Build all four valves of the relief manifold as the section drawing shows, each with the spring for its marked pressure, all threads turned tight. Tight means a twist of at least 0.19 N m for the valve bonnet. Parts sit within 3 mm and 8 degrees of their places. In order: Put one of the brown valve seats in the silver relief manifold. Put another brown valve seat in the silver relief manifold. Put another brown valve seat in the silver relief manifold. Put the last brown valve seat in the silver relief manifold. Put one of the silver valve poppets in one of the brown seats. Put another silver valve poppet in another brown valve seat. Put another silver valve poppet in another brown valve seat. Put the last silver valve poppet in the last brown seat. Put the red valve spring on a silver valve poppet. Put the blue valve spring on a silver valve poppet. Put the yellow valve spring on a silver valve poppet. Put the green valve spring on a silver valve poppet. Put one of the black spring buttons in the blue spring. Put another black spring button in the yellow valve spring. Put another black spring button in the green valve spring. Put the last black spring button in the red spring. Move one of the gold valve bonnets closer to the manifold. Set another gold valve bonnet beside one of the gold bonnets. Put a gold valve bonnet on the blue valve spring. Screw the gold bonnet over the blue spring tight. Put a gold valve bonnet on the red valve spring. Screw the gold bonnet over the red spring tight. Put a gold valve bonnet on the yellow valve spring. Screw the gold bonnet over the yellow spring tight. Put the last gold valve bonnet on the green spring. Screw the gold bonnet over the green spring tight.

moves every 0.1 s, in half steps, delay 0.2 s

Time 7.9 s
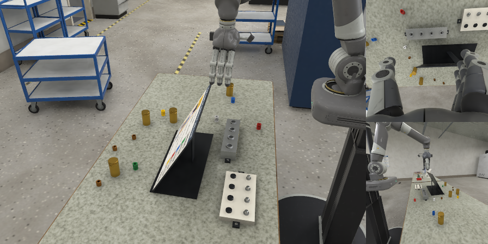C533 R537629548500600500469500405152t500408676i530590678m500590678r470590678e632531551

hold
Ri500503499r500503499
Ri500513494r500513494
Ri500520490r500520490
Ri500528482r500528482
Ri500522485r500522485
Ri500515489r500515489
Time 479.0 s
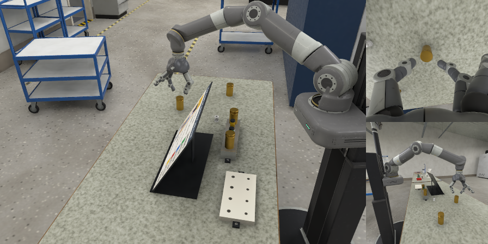C533 R489685624500600500414500552053t500460676i530625657m500537678r470625657e572584580

R501520498
R503530499e503514511
R502536501
R502536501
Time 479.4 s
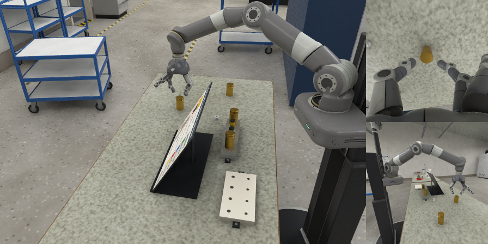C533 R490688623500600500414500552053t500460676i530625657m500537678r470625657e572584581

R500530500
R501524498
R500518500
R500510500
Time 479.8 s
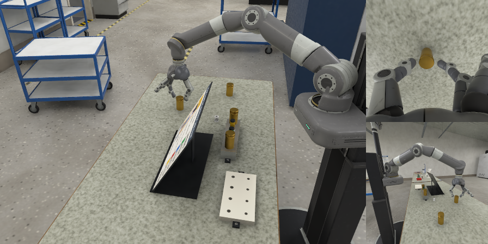C533 R490696623500600500414500552053t500460676i530625657m500537678r470625657e571588582

R500504500
hold
hold
hold
Rt500504500m500496500
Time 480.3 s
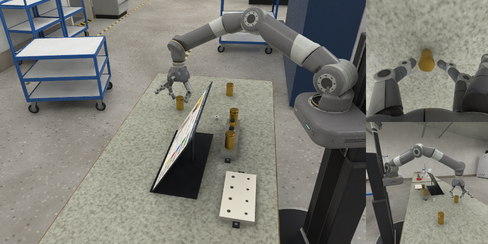C533 R490698624500600500414500552053t500460676i530625657m500537678r470625657e571590583

Rt500505500m500495500
Rt500505500
Rt500505500m500495500
Rt500505500m500496500
Rt500505500m500496500
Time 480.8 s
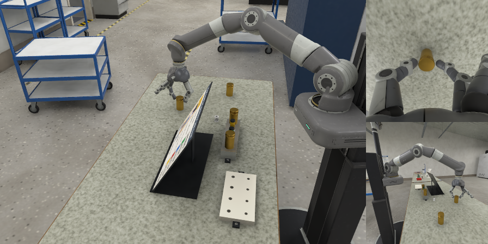C533 R490698624500600500414500552044t500465676i530625657m500532678r470625657e571590583

Rt500505500m500496500
Rt500499500m500496500
Rt500501500m500499500
Rt500506498i500497503m500492497r500497502
Rt500513497i500493506m500484495r500493506
Rt500516495m500479493r500493506
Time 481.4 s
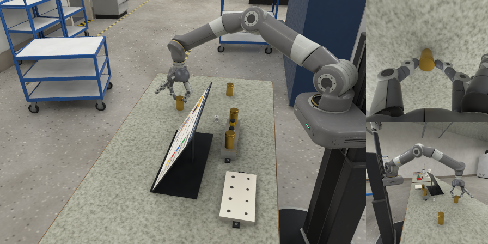C533 R490697624500600500414500552037t500468676i530625657m500528678r470625657e571589583

Ri500492506r500492506
Rt500515495i500492506m500479493r500492506
Ri500492506r500492506
Ri500492505r500492505
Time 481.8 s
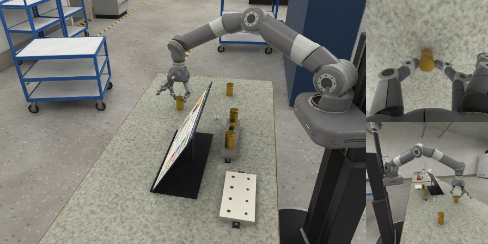C533 R490698623500600500414500552033t500470676i530619662m500526677r470619662e571590583

Ri500492505r500492505
R500496500i500492505r500492505
R500492500i500492505r500492505
R500486500i500492505r500492505
